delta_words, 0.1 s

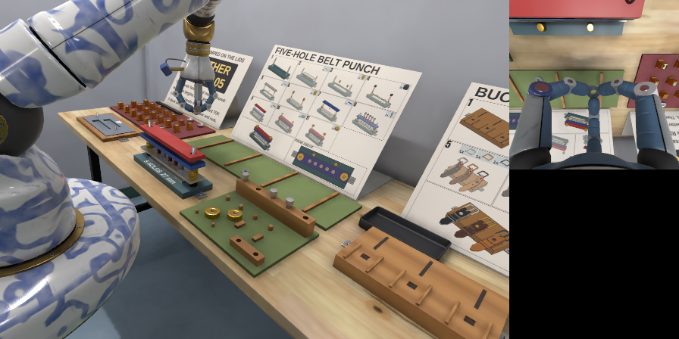R -133 255 834, -2 100 0, -24 0 97, 16, tips 0 -17 132, 13 8 133, -14 8 132. Base. Camera 386, 4 44 90, 99 -10 0

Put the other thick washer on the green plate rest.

R right 36 down 34 away 15 tipaway 0 close 15t500503498i495497497m504498498 B500500500
